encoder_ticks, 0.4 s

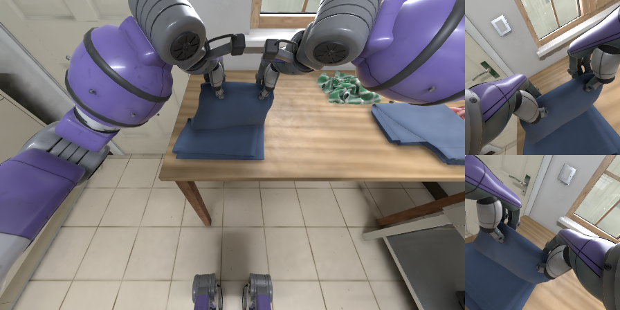R joints 120 47 -79 119 56 -73 69, 550 -77 973, 10 16 -98, 98 14 13, 1, tips 17 43 122, 21 60 125, 3 59 125, -12 54 122. L joints 93 24 -47 116 36 -102 60, 550 31 973, 10 -14 -98, -99 3 -10, 1, tips 17 -44 122, 21 -60 125, 5 -59 125, -13 -55 122. Torso joints 344. Base. Head 0 54. Camera 182 0 1213, 58 0 -81, 0 -100 0
3412,2578,1147,3401,2682,1217,2838,1,17,43,122,21,60,125,3,59,125,-12,54,122,3111,2317,1518,3366,2452,883,2725,1,17,-44,122,21,-60,125,5,-59,125,-13,-55,122,344,0,0,2048,2047,2667

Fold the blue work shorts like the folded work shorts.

3407,2584,1146,3412,2676,1216,2843,0,18,64,111,20,43,118,4,51,121,-12,54,121,3104,2318,1514,3376,2447,882,2731,0,18,-64,112,20,-43,119,4,-53,122,-13,-55,122,344,0,0,2048,2047,2667
